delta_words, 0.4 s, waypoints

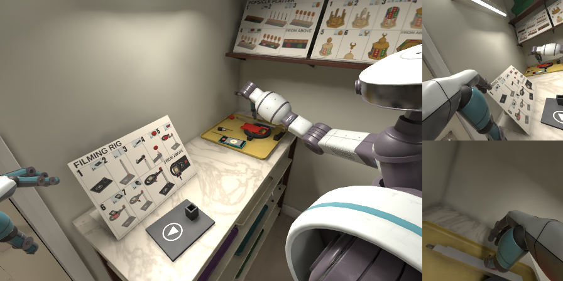R 296 576 1253, 12 99 11, 68 -16 71, 36, tips 22 27 154, 34 83 154, 9 82 154. L -387 363 304, 13 87 47, 10 46 -88, 119, tips 21 14 152, 30 -130 154, 6 -130 154. Base. Camera 1524, -1 53 85, 100 3 0

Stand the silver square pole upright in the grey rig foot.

R left 23 up 7 near 20 tipnear 7 ccw 9 tipleft 6 close 6t499506499i500499500m500500500 L right 0t500500500i500500500m500500500 B500500500
